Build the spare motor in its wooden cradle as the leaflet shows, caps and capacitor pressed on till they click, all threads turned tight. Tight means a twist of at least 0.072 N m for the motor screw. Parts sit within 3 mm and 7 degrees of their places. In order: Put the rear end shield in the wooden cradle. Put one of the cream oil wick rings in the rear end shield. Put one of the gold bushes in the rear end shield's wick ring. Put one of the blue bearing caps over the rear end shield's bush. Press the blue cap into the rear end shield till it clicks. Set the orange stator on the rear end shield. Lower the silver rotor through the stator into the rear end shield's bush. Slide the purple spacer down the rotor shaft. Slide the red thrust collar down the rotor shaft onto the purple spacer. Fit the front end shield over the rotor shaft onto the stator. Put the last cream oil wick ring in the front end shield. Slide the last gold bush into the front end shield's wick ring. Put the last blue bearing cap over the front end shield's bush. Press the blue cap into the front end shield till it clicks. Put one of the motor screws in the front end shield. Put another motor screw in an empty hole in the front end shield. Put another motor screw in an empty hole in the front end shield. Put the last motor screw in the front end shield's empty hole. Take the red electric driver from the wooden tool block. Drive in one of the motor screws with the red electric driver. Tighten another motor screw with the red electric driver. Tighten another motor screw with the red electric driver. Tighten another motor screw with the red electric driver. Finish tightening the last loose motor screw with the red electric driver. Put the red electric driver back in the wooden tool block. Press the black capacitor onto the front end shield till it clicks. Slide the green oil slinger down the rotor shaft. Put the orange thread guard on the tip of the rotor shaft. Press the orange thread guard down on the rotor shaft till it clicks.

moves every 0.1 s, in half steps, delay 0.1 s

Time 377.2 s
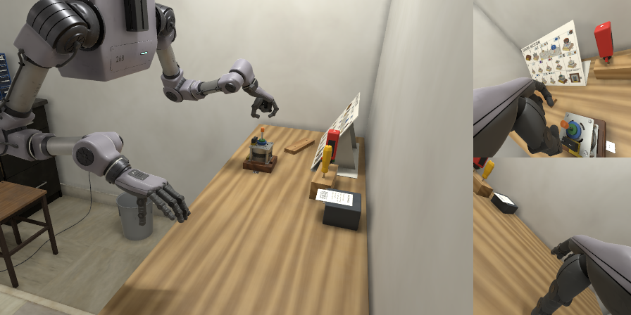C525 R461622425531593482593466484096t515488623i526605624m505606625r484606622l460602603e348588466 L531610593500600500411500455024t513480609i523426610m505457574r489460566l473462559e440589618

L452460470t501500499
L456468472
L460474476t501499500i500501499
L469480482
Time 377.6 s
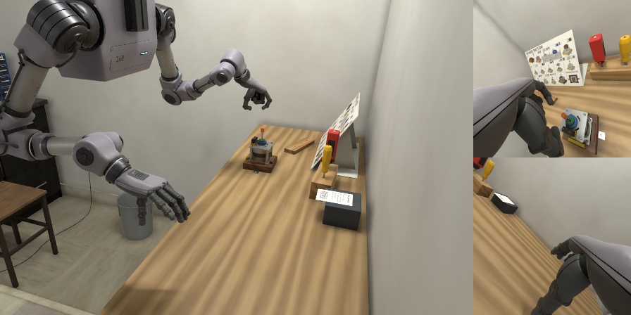C525 R461622425531593482593466484096t515488623i526605624m505606625r484606622l460602603e348588466 L522601588500600500411500455025t514482608i523426610m505457574r489460566l473462559e438593613

L477486486
L486492491
L495496497
hold
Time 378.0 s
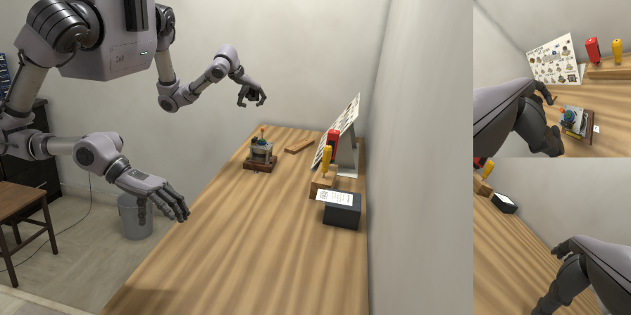C525 R461622425531593482593466484096t515488623i526605624m505606625r484606622l460602603e348588466 L517598585500600500411500455024t515481608i523426609m505457574r489460566l473462559e436597604

hold
hold
hold
hold
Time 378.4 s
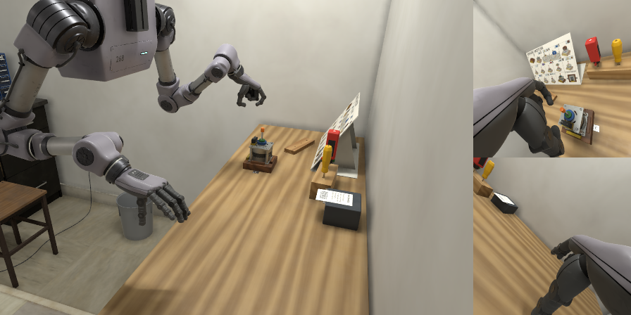C525 R461622425531593482593466484096t515488623i526605624m505606625r484606622l460602603e348588466 L517597585500600500411500455024t515480608i523426609m505457574r489460566l473462559e436597604

hold
hold
hold
hold
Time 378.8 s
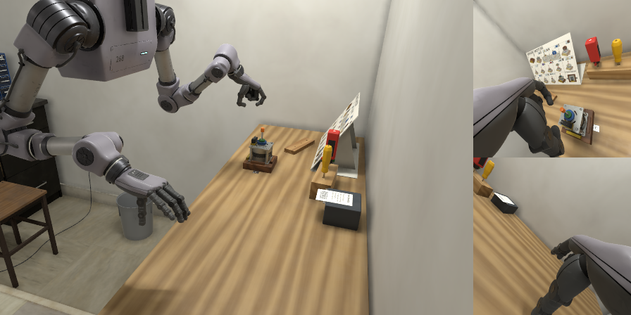C525 R461622425531593482593466484096t515488623i526605624m505606625r484606622l460602603e348588466 L517597585500600500411500455024t515480608i523426609m505457574r489460566l473462559e436597604

hold
hold
hold
hold
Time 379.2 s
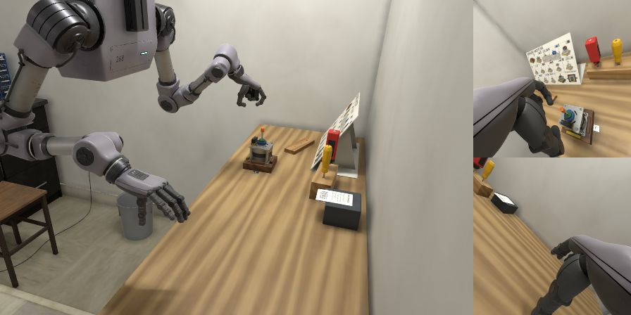C525 R461622425531593482593466484096t515488623i526605624m505606625r484606622l460602603e348588466 L517597585500600500411500455024t515480608i523426609m505457574r489460566l473462559e436597604

done
